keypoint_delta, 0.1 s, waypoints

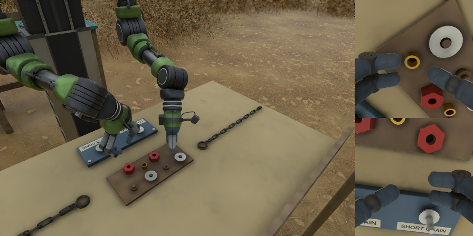R -159 488 482, 1 100 1, -57 1 -82, 30, tips 0 -24 129, 12 23 130, -12 23 130. L -5 518 522, 0 100 0, 3 0 -100, 27, tips 0 23 130, 12 -22 131, -12 -22 131. Base. Camera 1411, 2 60 80, 100 -3 0

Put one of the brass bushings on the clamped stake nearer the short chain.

R524503490493499509508499491t500500500i500500500m500500500 L499500500501501505502501496t500500500i500500500m500500500 B500500500
